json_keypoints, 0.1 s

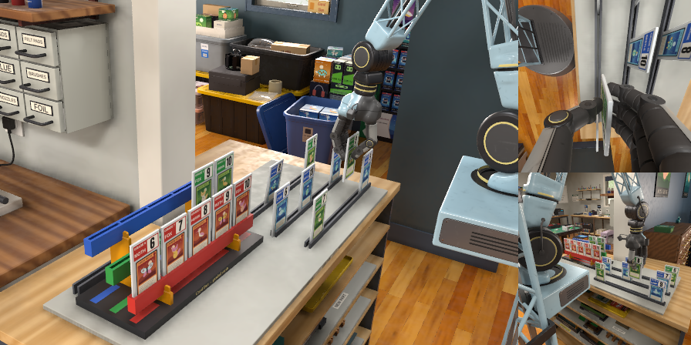R 475 -186 189, 8 -1 -100, 99 -7 8, 0, tips 0 -13 175, 30 10 178, 0 10 178, -30 10 178. Base. Camera 92 1245 743, 39 -83 -40, -89 -45 5
{"arm": {"points": [464.7, -184.5, 308.9, 464.6, -185.0, 188.4, 484.5, -186.4, 190.1], "thumb": [0.0, -12.7, 175.1], "index": [30.3, 10.0, 177.7], "middle": [0.0, 10.3, 177.5], "ring": [-30.3, 10.3, 177.5]}, "base": [0.0, 0.0, 0.000]}

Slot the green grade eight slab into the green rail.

{"arm": {"points": [486.9, -134.3, 348.5, 486.3, -134.5, 228.1, 506.1, -135.9, 229.6], "thumb": [0.0, 16.0, 158.8], "index": [30.3, -5.8, 171.0], "middle": [0.0, -4.0, 171.1], "ring": [-30.3, -5.7, 170.6]}, "base": [-0.1, 0.0, 0.000]}
